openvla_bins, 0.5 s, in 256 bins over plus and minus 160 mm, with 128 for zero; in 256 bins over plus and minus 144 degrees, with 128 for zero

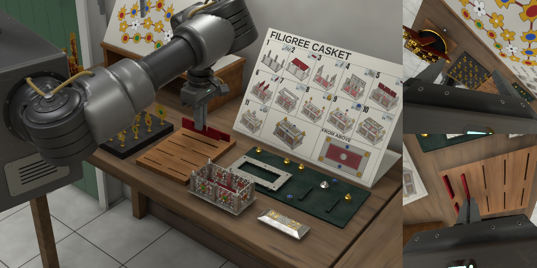R -3 -26 1411, 0 85 52, -58 42 -69, 4. L -225 -351 1526, 0 85 52, 98 10 -17, 110. Base. Camera 788, 1 -85 -52

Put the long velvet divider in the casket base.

141 134 65 128 128 128 1 128 128 128 128 128 128 255 128 128 128
